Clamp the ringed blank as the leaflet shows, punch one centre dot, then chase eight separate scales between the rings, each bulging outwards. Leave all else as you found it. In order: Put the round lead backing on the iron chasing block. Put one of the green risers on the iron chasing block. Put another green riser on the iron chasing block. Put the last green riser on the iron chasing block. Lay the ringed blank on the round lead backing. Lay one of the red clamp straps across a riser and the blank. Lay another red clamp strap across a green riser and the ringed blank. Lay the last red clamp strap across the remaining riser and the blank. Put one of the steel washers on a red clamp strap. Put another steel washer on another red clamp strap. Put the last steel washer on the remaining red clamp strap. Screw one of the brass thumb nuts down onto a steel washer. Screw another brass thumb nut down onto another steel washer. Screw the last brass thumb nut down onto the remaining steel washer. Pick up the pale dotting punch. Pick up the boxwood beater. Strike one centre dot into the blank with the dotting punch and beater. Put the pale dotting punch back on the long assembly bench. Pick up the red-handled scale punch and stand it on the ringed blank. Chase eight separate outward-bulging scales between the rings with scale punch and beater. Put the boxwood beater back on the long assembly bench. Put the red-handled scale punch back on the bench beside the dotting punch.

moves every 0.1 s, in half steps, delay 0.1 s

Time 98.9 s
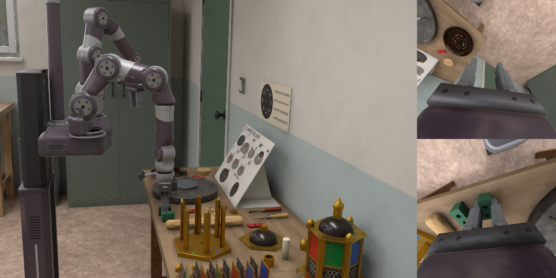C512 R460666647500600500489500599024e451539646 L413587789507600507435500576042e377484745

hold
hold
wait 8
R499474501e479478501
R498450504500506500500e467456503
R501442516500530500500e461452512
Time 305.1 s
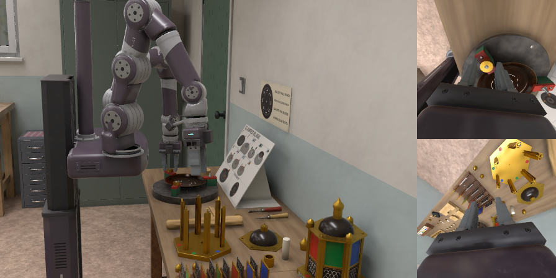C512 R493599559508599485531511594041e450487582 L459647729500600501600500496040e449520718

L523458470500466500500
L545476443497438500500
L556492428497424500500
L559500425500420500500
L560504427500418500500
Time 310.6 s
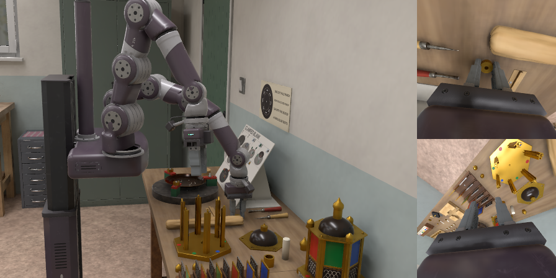C512 R494599558508599486531511594041e450487582 L529666641500600500402500479027e484557657

L485442536500496500500
L474448569499494501500
L466458590499492501500
L463464598501492501500
L463468601501492501500
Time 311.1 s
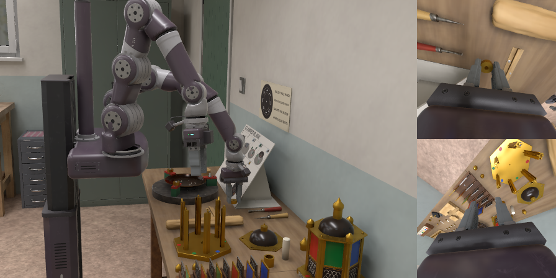C512 R494599558508599486531511594041e450487582 L524653656500600499403500474027e481540668

L463470601501490501500
L463470601501490501500
L462470599501492501500
L462468599501492501500
L462470599501492501500
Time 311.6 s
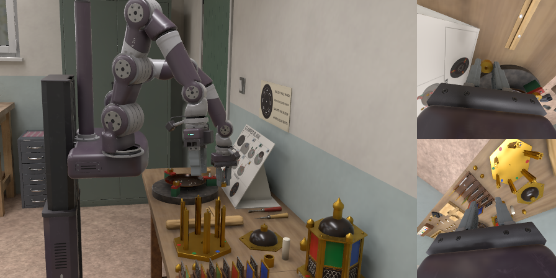C512 R494599558508599486531511594041e450487582 L515645683500600499406500467027e476529685

L463470601501492501500
L463470601501490501500
L465470597503490500500
L465472588503492500500
L473478570500494500500
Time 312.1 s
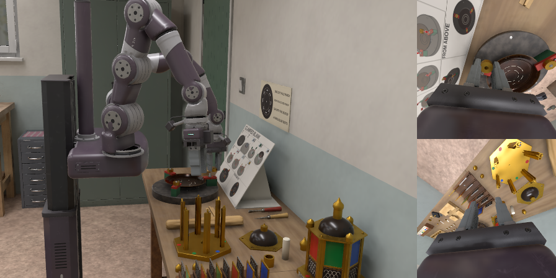C512 R494599558508599486531511594041e450487582 L506638708500600500409500459027e468522700

L482484548
L491490525501498501500
hold
hold
L497498500
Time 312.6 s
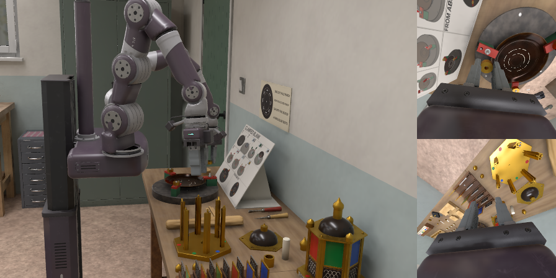C512 R494599558508599486531511594041e450487582 L503635717500600500410500457027e466521703

L497502500
L500516492
L506532483
L505534485
L500530492
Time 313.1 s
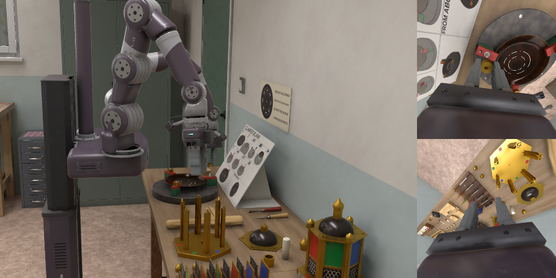C512 R493599558508599486531511594041e450487582 L504640715499600500410499457027e469525703

L500522497
L497518500
L497514500
L497514500
L499512499
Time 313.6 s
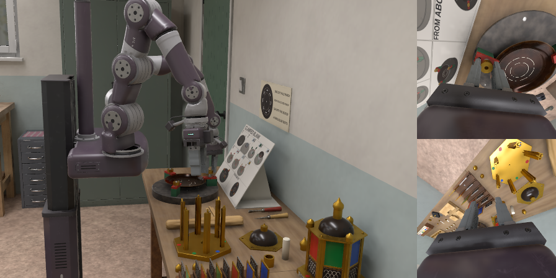C512 R493599558508599486531511594041e450487582 L504646714500600500410500457027e471529703

L499510499
L497506500
hold
hold
L497502500500546500500
